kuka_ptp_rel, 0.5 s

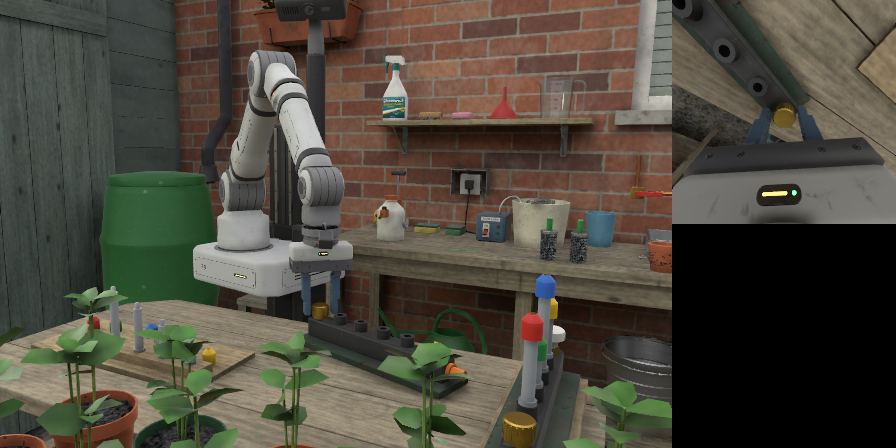R joints -63 40 93 0 47 -169, 320 518 69, 0 -1 -100, 79 -62 0, 39. Torso joints 529. Camera 1053 1165 373, -76 -63 -15, -64 77 1

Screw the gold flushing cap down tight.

PTP_REL {A1 -0.07, A2 0.05, A3 -0.07, A4 0.04, A5 0.03, A6 0.00}
GRIP(20.1)
